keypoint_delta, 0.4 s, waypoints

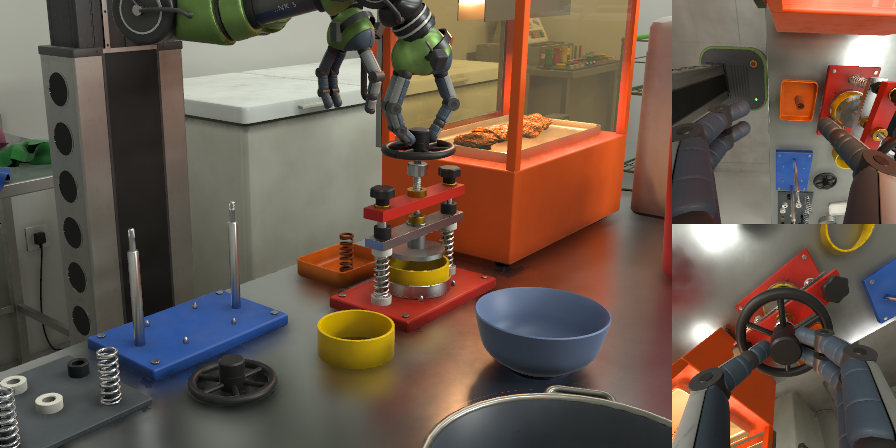R 123 226 1212, -1 100 0, -95 -1 -31, 23, tips 0 -20 145, 12 20 146, -12 19 147. L 24 208 1406, 0 100 0, 71 0 -71, 69, tips 0 44 146, 12 -42 147, -12 -42 147. Base. Camera 488, 0 29 96, 100 0 0

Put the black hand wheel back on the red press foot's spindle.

R500508501485499494515499504t500533482i500472487m500471486 L500500500503500498496500504t500500500i500500500m500499500 B500500500
